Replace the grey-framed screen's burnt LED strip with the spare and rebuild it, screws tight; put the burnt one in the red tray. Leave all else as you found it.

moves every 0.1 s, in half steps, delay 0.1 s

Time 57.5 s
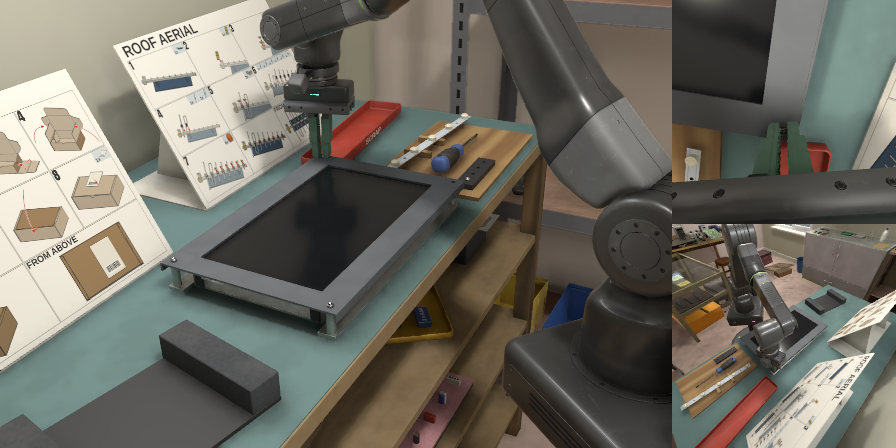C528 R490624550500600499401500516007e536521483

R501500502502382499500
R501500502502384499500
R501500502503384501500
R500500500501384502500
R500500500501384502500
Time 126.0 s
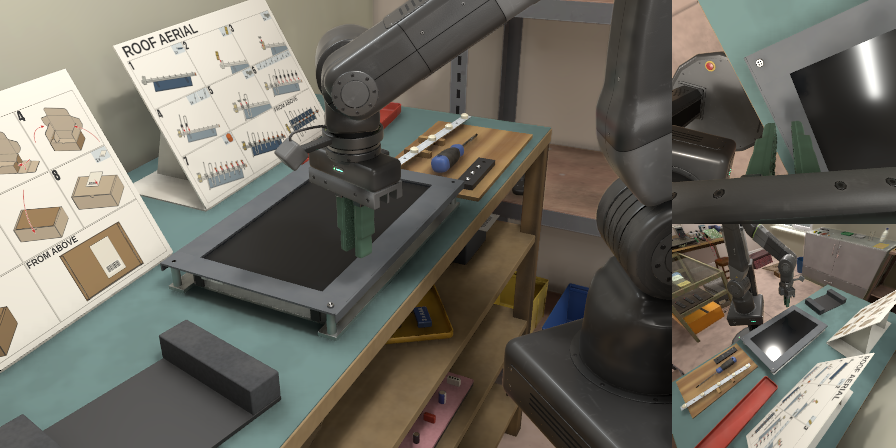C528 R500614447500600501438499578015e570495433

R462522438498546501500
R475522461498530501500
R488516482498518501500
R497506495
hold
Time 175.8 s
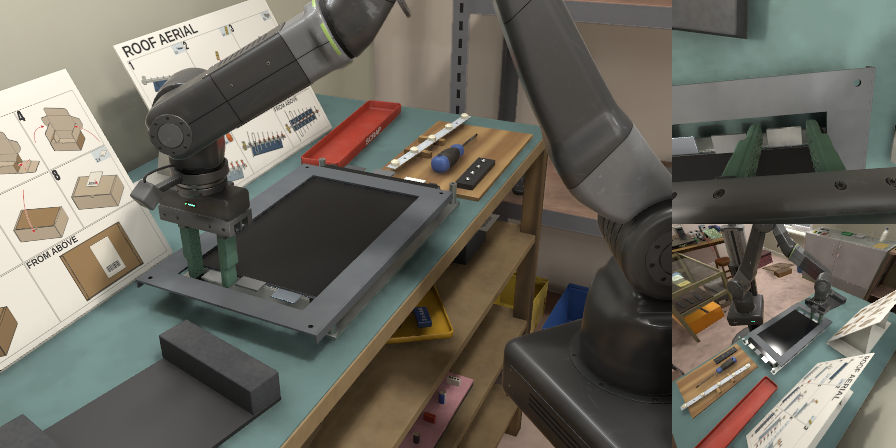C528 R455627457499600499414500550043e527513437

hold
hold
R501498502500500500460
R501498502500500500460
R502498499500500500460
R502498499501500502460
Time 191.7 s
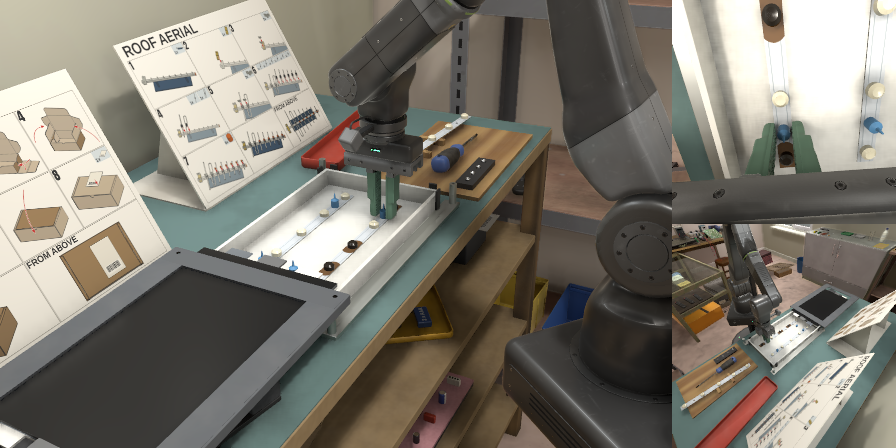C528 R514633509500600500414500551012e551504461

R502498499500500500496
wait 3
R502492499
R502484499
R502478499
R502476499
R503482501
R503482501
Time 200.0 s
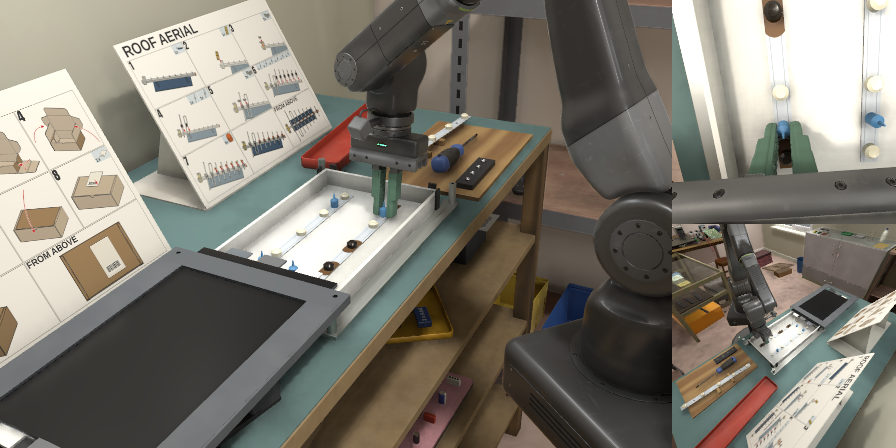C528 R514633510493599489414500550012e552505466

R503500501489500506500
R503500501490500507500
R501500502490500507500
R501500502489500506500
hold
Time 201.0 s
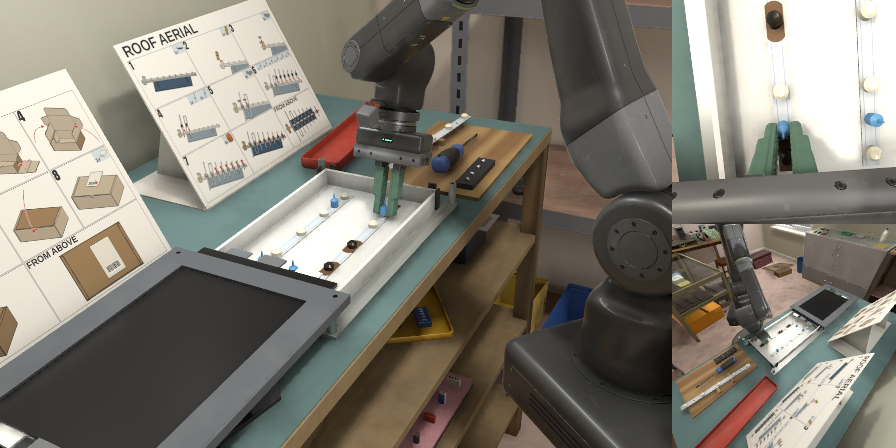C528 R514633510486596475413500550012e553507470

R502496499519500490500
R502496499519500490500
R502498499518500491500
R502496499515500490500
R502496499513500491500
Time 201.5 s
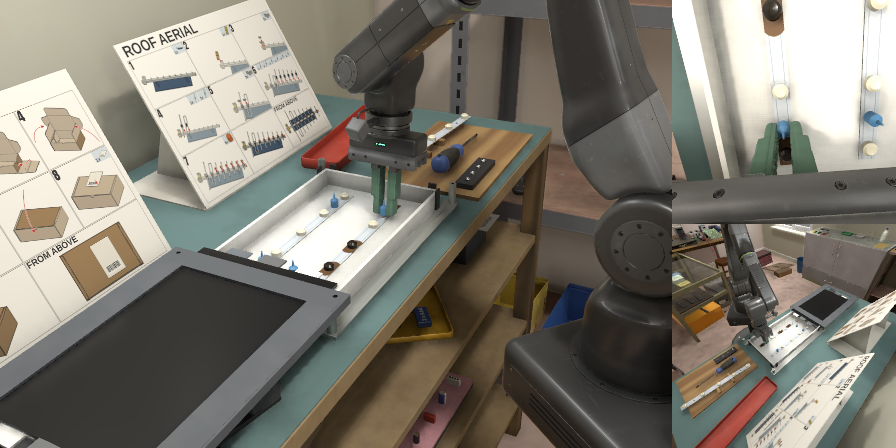C528 R514632510495600492414500550012e552504464

R502496499
R502496499
R502496499500500500500
hold
hold
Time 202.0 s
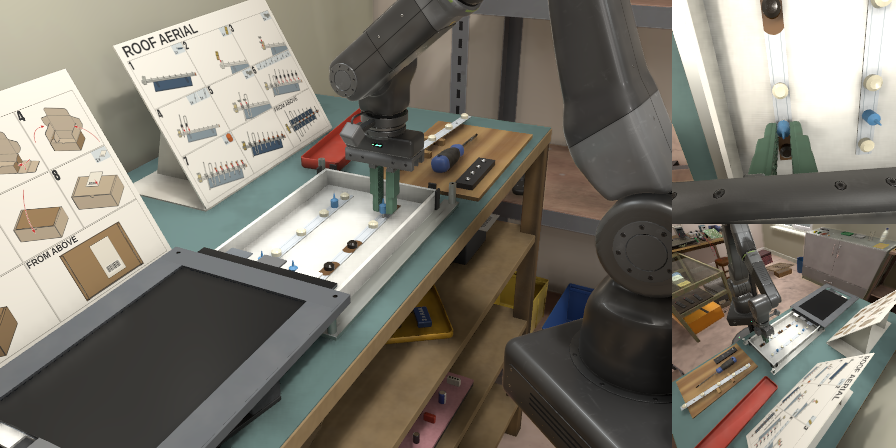C528 R514631510500600500414500550012e552504461

R491494505
R479490511
R468494517
R466502521
R476508515
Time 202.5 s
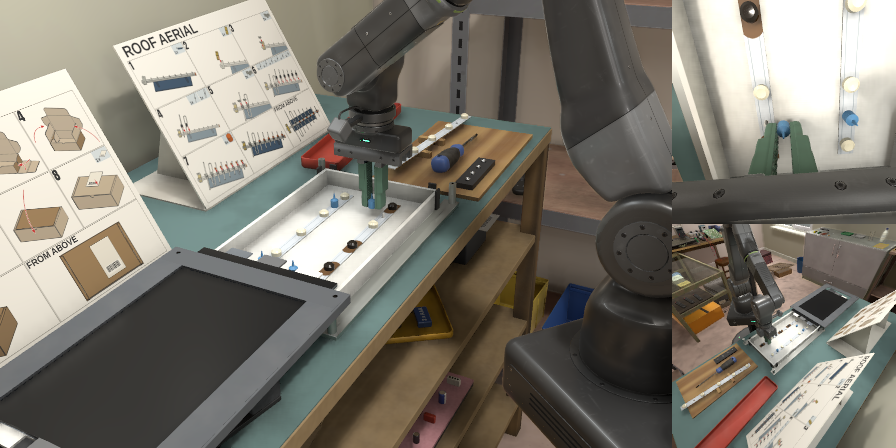C528 R509630513500600500414500550012e550505462

R489514506
R498514501
R500512500501500502510
R502506499
R504500498500500500500
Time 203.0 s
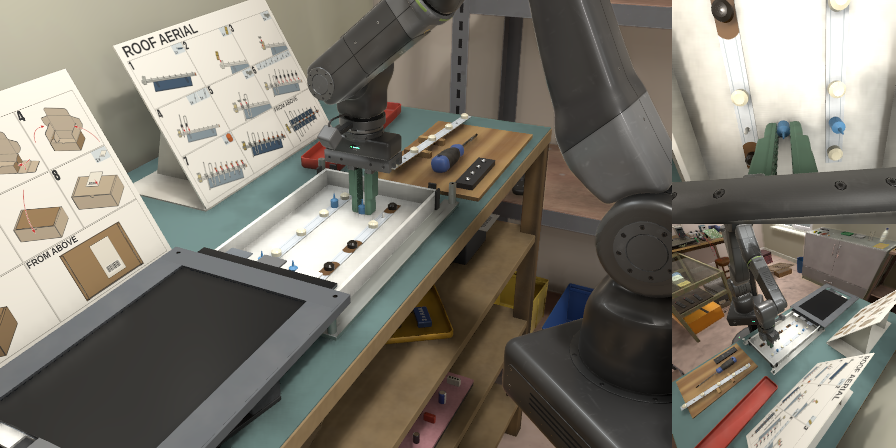C528 R506634515500600500414500550012e546507465

R502498499
hold
hold
hold
R503478496
R501460488
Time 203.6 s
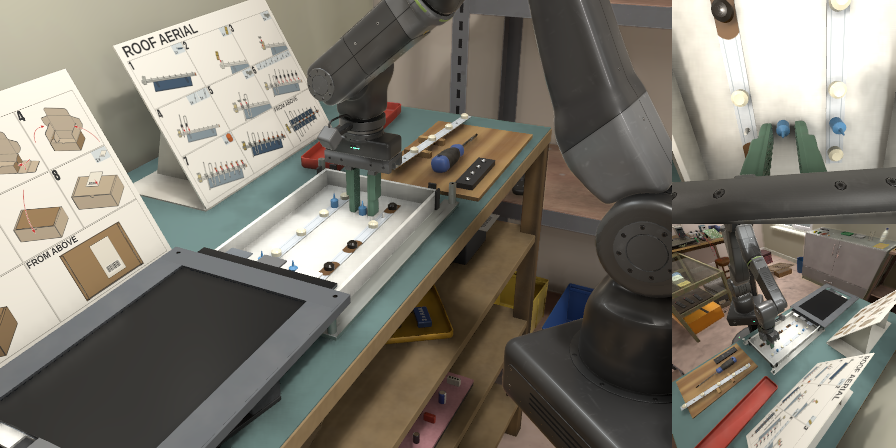C528 R506633515500600500414500550022e546507465

R490464456
R477478419
R470486393
R471492386500500500505
R474494396
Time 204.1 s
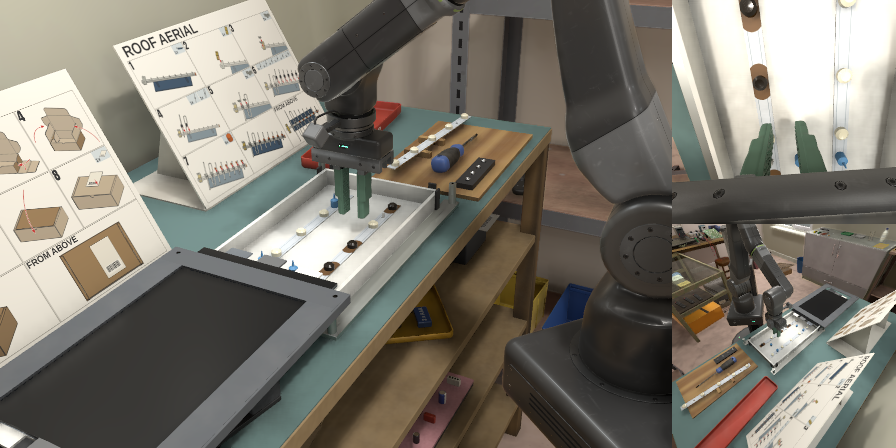C528 R501626496500600500414500550022e550503454

R477496415
R484498445
R493498470
R498498488
hold
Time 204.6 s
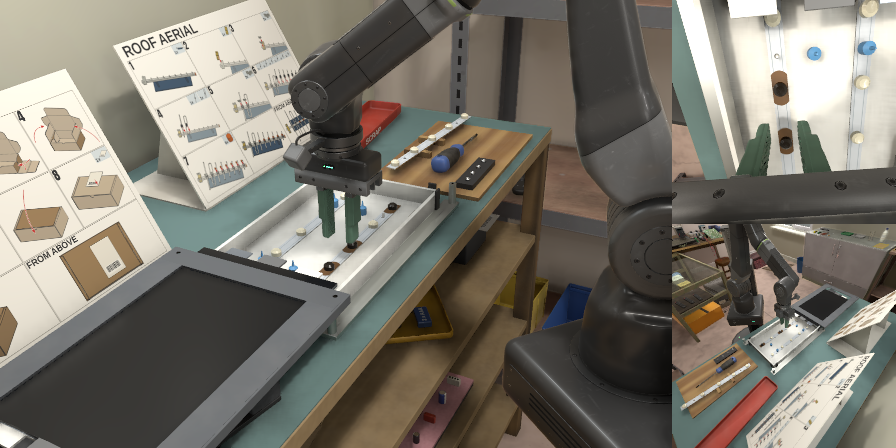C528 R497626480500600501414500550027e551501445

hold
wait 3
R502512499
R502524499
R502530499
R502528499
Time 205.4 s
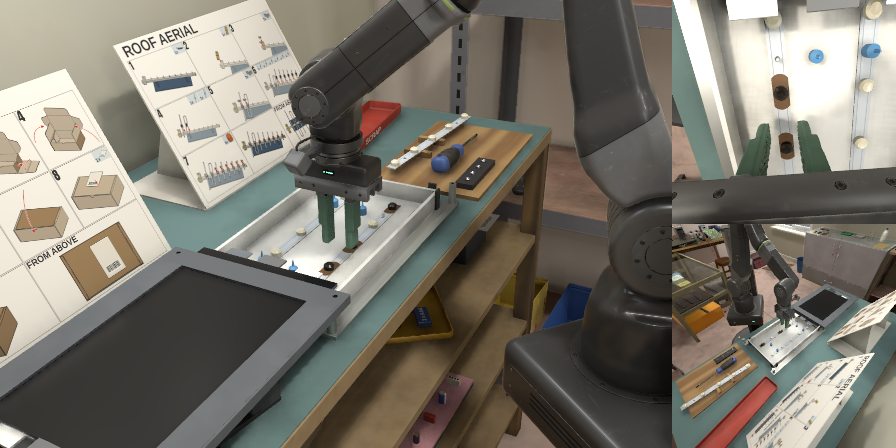C528 R497628479500600500414500550027e549502446

R502522499
R503514501
R503506501
hold
hold
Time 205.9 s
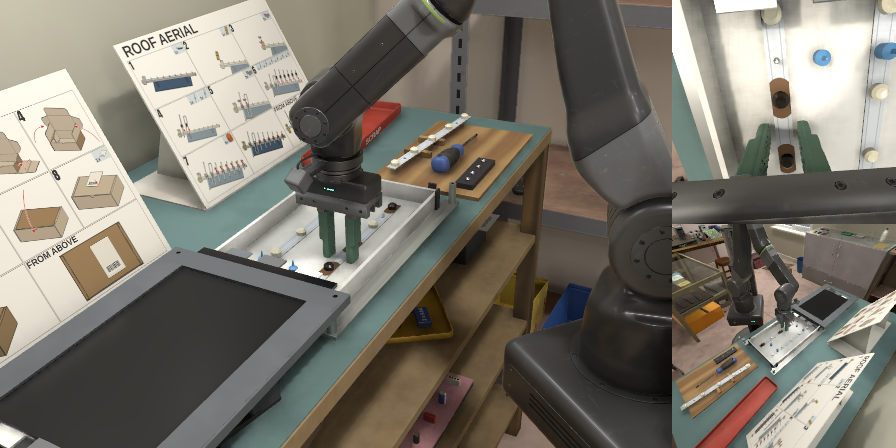C528 R497634479500600500414500550027e545503447

R502500499500500500497
hold
hold
R501498502500498500497
R501498502500500500497
R502498499500500500497
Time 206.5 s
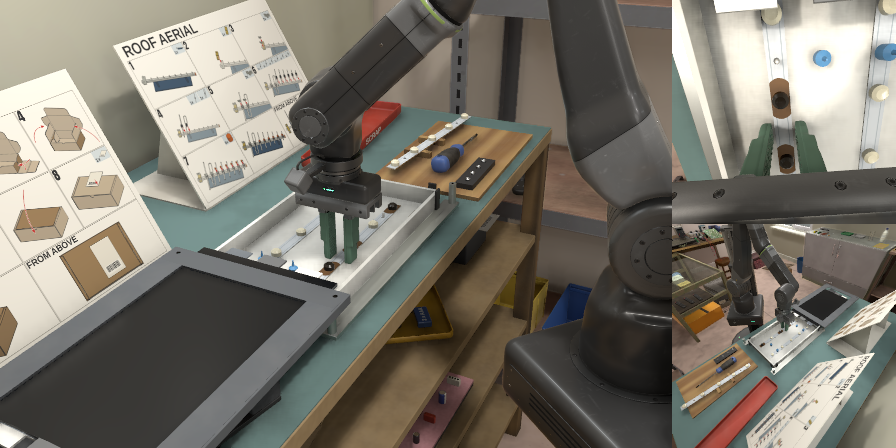C528 R496634480500600500413500550021e545503447

R502498499500500500497
R502500499500500500497
R503500501500500500497
hold
R503498501500500500497
hold
R502498499501500502497
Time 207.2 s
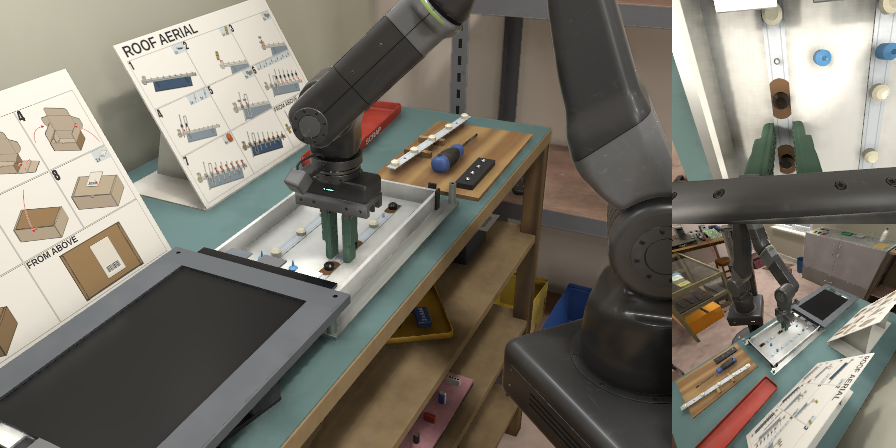C528 R497634480500600500413500550017e545504447

hold
hold
R500488500
R501478502
R506472508
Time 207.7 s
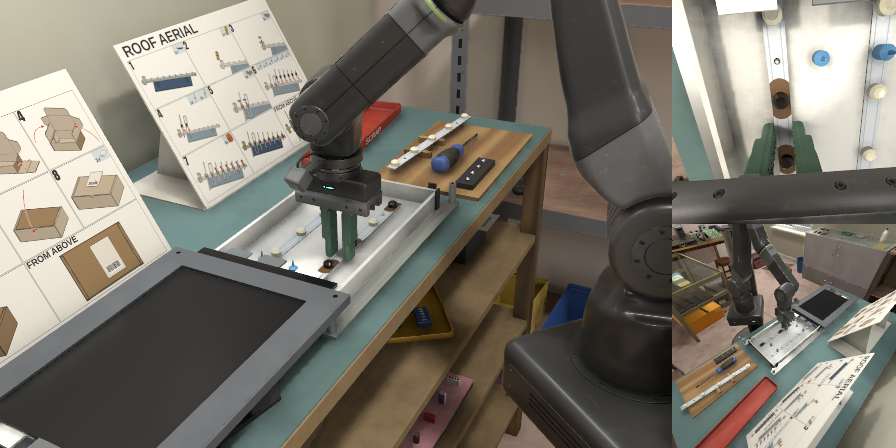C528 R496632479500600501413499550017e546503447

R513472516
R517470523
R519466531
R518456538
R517452548
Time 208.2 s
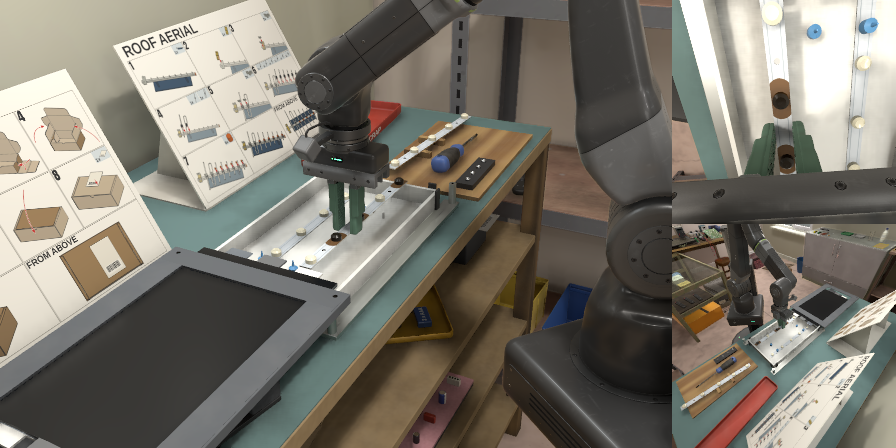C528 R500624485500600500413499550017e553501447

R508468570500498500500
R496486595
R490496605499496498500
R490498605
R491498607502496499500
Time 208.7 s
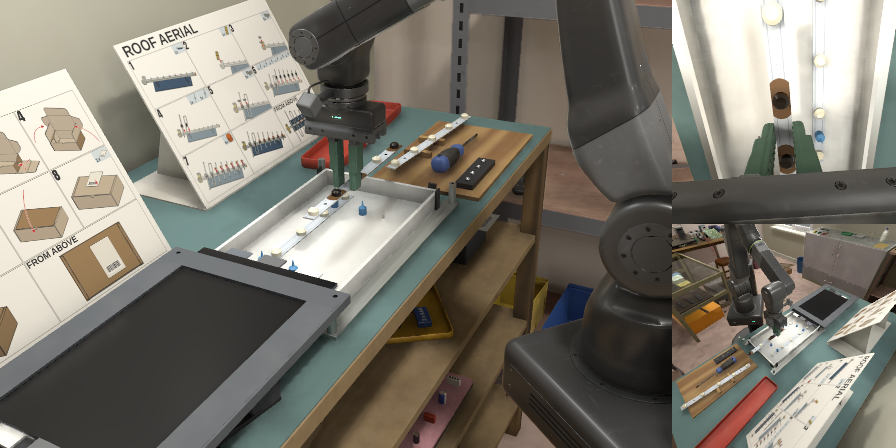C528 R500618508500600499412500548017e552502455

R491498607503496501500
R490498605
R490498605500498500500
R490498605500496500500
R490496605503496501500
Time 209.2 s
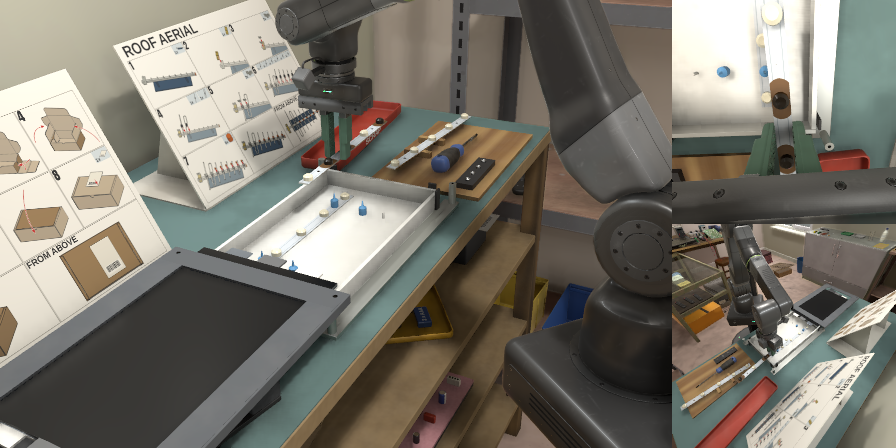C528 R497618534500600499411500546017e544511472

R490496603503496501500
R490496600
R492498591500498500500
R495498575500496500500
R497498549
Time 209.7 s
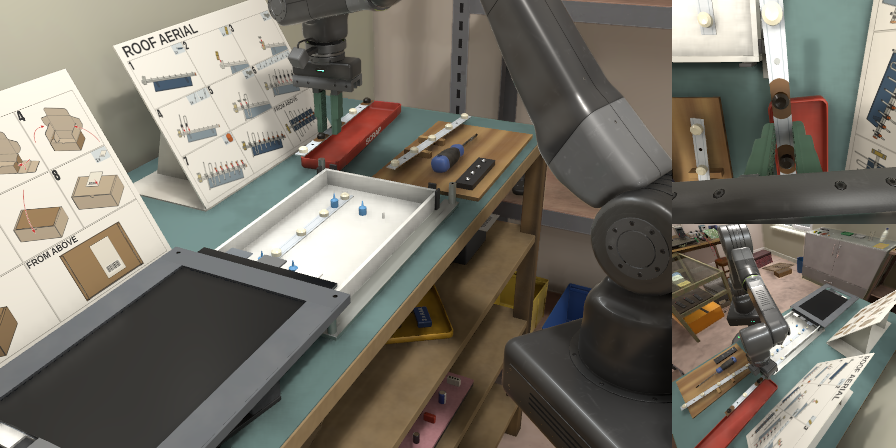C528 R493617564500600499410501543017e538523489

R500498525
R500496509503500501500
R501498502
hold
hold
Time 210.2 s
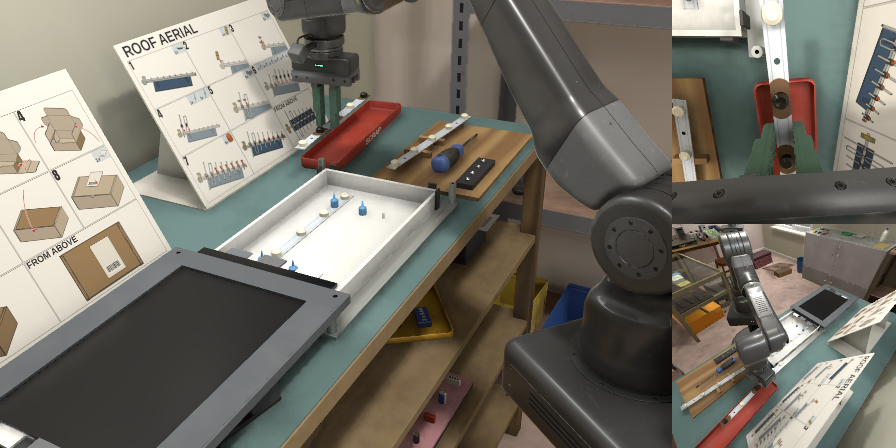C528 R493617569500600500409500542017e537528494

R509506518
R519514540
R526522557
R529526562
R531528565
R529526562
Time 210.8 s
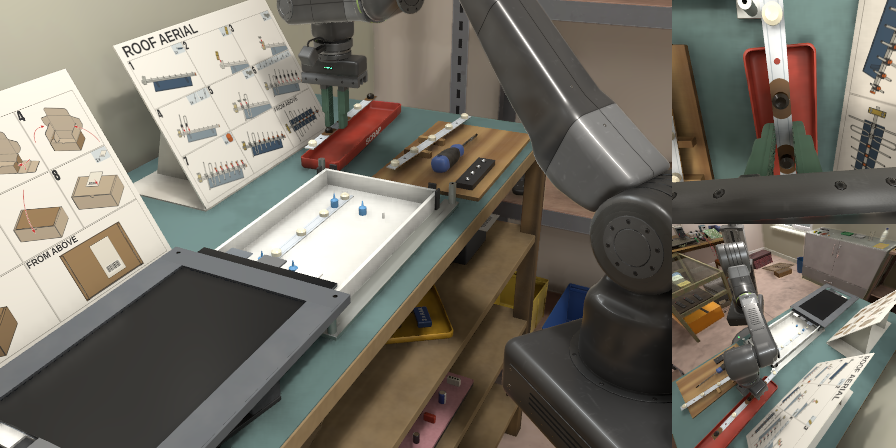C528 R497621579500600500409500542017e537535502

R522526545
R514526526
R506528511
R504528503
R502524499
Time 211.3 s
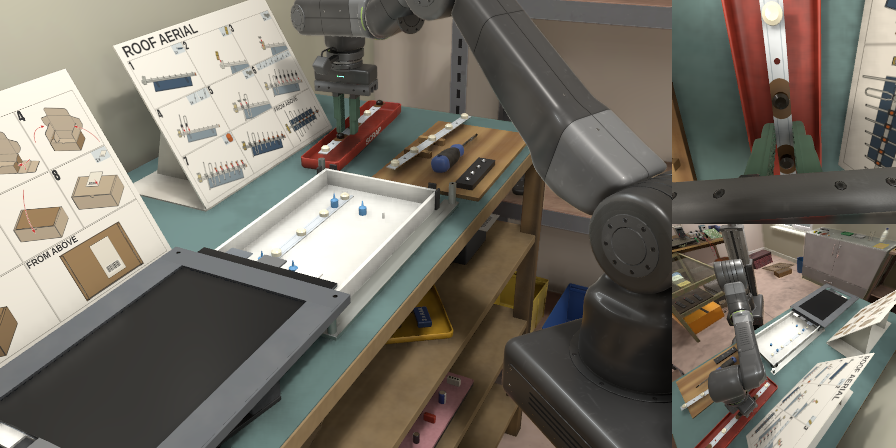C528 R502630591500600500409500542017e537544510

R502516499500500500509
R502508499
hold
hold
hold
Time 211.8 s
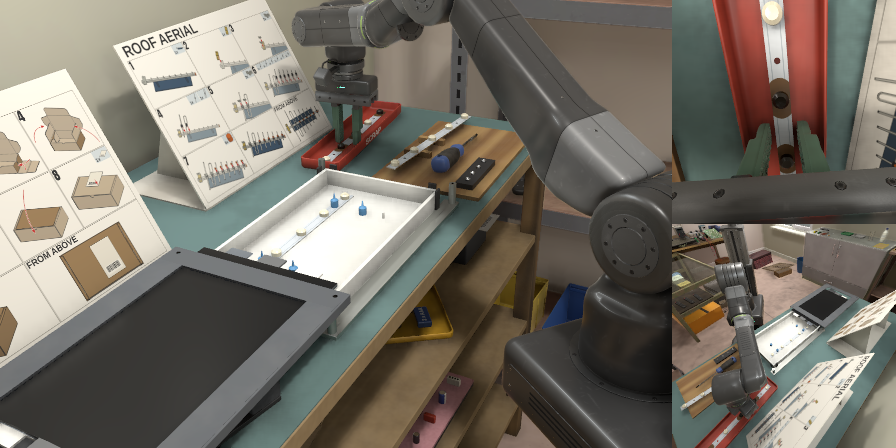C528 R502634592500600500409500542026e537546511

hold
R501480497
R505460497
R529454491501504502500
R557462483500508500500
R583470473500512500500
R599478469500514500500
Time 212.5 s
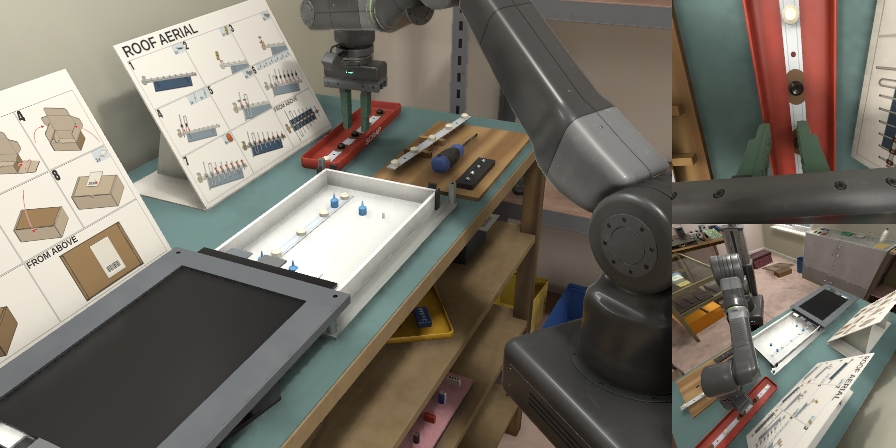C528 R508626590500600500410500544026e541539508

R609480466500514500500
R606482468500514500500
R590484472500512500500
R572486477499510498500
R546490484499506498500
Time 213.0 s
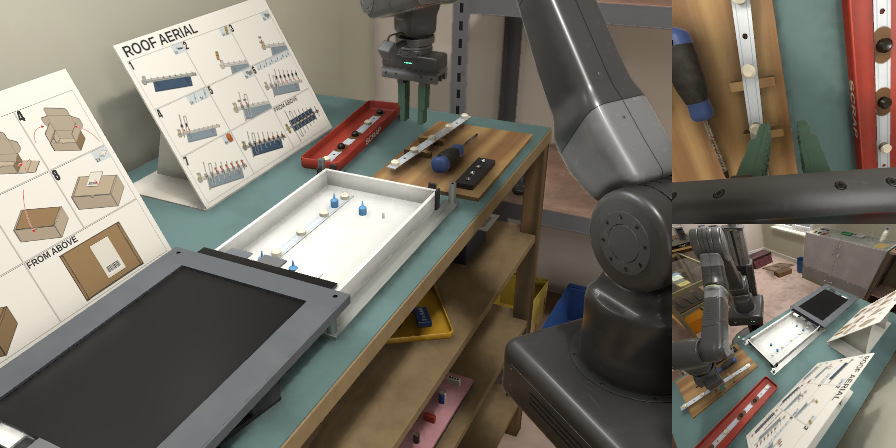C528 R535621582499600500417499555026e556523500

R527494490
hold
R504498498
hold
hold
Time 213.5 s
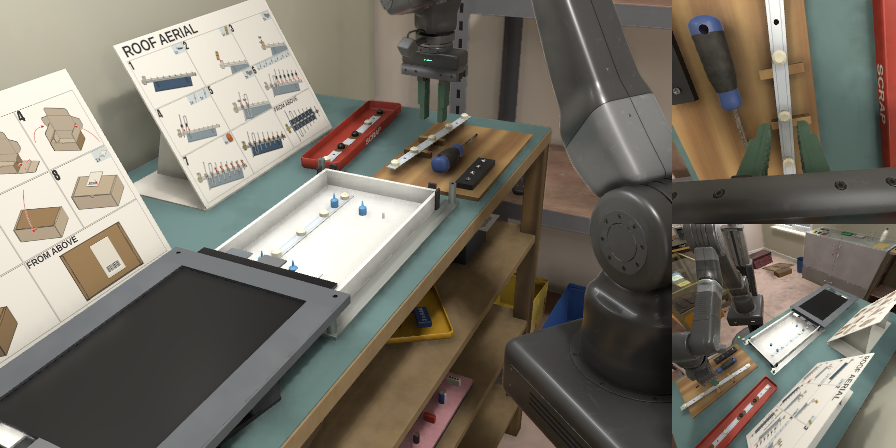C528 R542620580500600500418500557026e560520499

R499514498
R499530498
R500540500500502500500
R502538499
R501528497
R499518498
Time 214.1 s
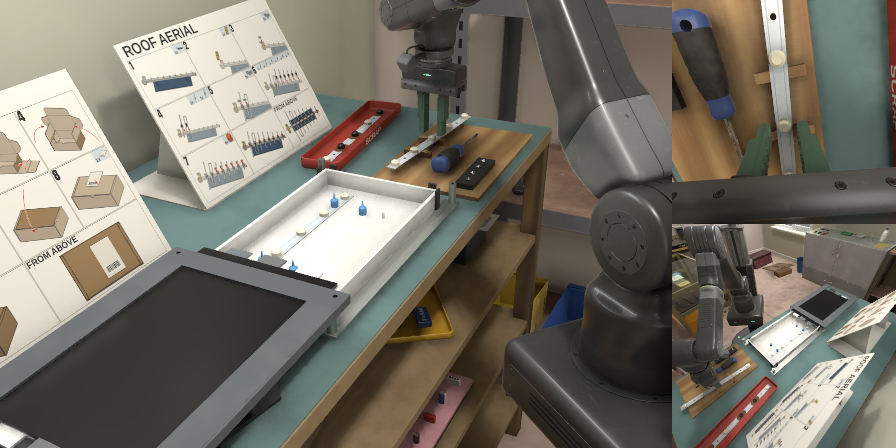C528 R542628580500600500419500558026e558523501

R499508498
hold
hold
R502498499500500500497
hold
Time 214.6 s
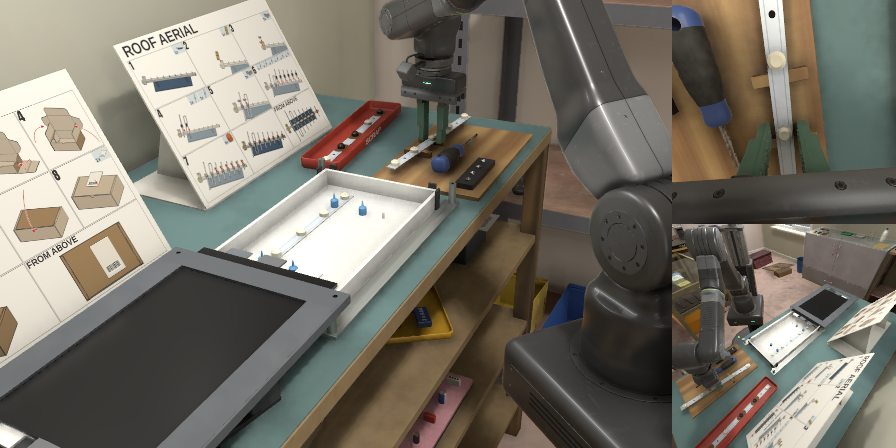C528 R542630580500600500419500558026e558524502

hold
hold
R501498497500500500497
hold
R499500498501500502497
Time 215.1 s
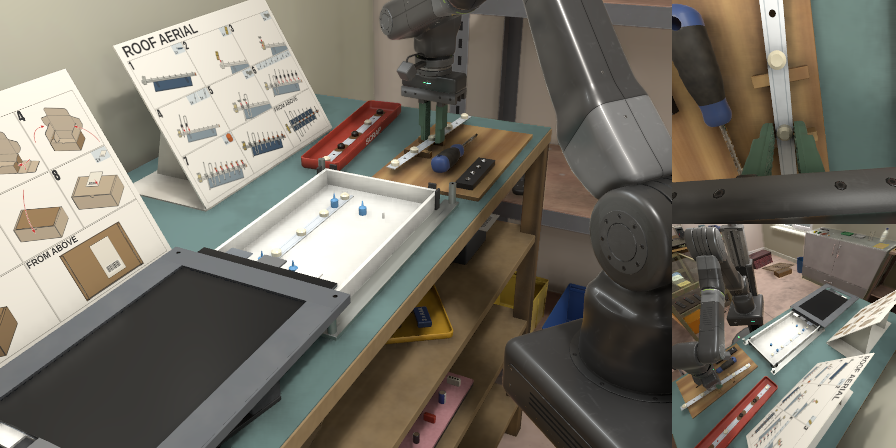C528 R542630580500600500419500558020e558524502

hold
R502498499500500500497
hold
hold
R501498497500500500497
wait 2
R500480500
R499458498
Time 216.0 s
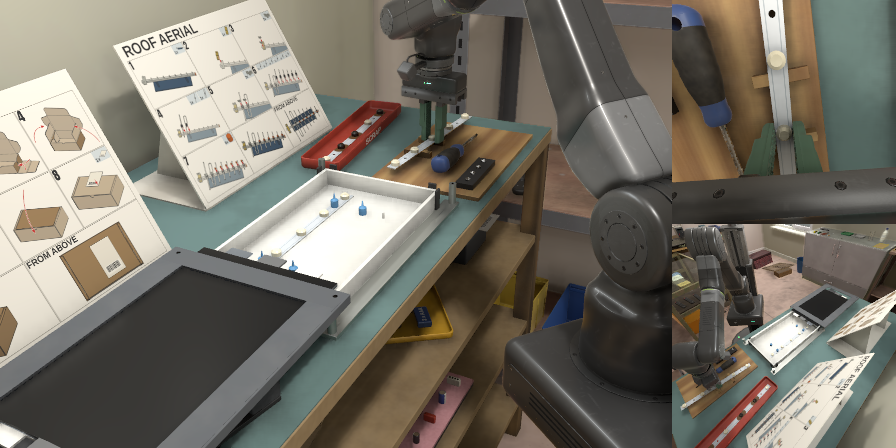C528 R542631580500600500419500558017e558524502

R498446492
R494448480
R481464451500498500500
R465484419500496500500
R458496400
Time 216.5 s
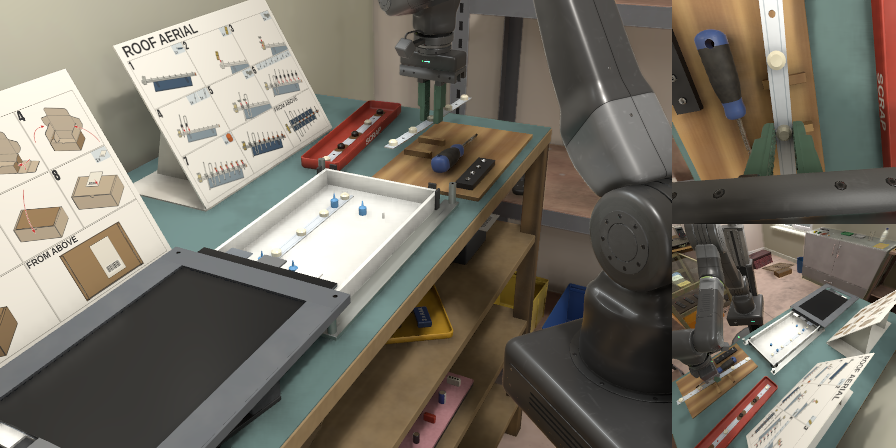C528 R540619575500600500418500558017e559518495

R455498395500496500500
R457498394
R457498394500498500500
R457500394500496500500
R457500394
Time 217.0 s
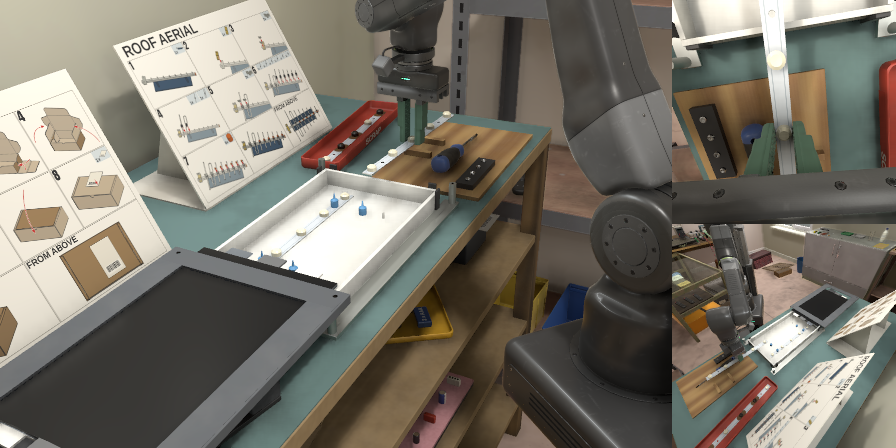C528 R528619547500600501417500555017e557508477

R458498396498496501500
R456498397
R458498396498498501500
R458498396498496501500
R458498396
